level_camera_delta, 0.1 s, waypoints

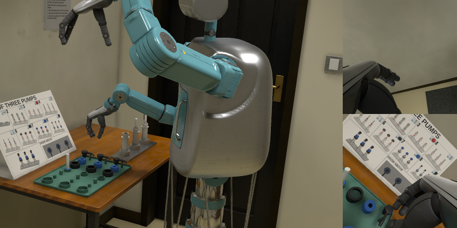R -280 629 1921, -1 100 -1, -92 0 39, 19, tips 15 30 124, 21 64 126, 4 64 125. L -221 156 1294, 0 100 0, 99 0 11, 96, tips 15 12 123, 21 -106 124, 4 -106 125. Base. Camera 761, 2 26 97, 100 -7 0

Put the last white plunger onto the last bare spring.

R450513440499499502501t500500500i500500500m500500500 L500500500500500500500 B500500500
